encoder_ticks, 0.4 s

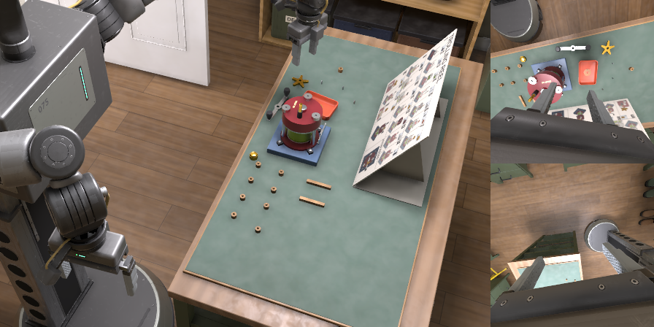R joints 158 38 -141 107 -78 46 -135, 440 -371 458, 0 0 -100, -99 -10 0, 110. L joints 123 56 -131 78 -81 20 -96, 515 555 255, 0 -1 -100, 40 92 -1, 59. Torso joints 846. Base. Camera 868 -813 1418, -23 61 -76, 93 37 2
3846,2475,449,3266,1165,2574,512,110,3448,2685,553,2941,1132,2280,959,59,846,0,0,2048

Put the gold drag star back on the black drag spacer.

3846,2475,449,3266,1165,2574,511,110,3346,2758,579,2786,1156,2244,1338,70,846,0,0,2048
